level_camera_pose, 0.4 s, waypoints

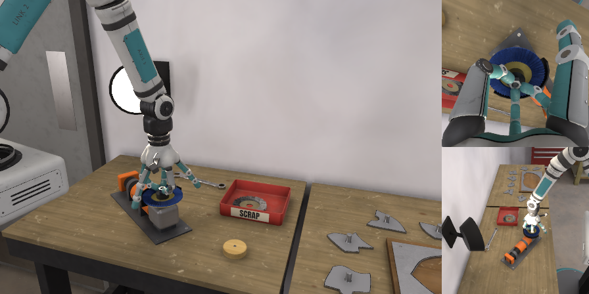R -166 495 905, 0 100 0, -59 0 81, 16, tips 0 -16 132, 97 -31 141, 9 13 131, -9 12 131, -99 -32 140. Base. Camera 1480, 0 37 93, 100 0 0
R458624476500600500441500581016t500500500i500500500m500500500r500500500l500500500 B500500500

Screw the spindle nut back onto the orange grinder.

R458624476500600500521500598001t500509494i493502504m496494496r505494495l507502504
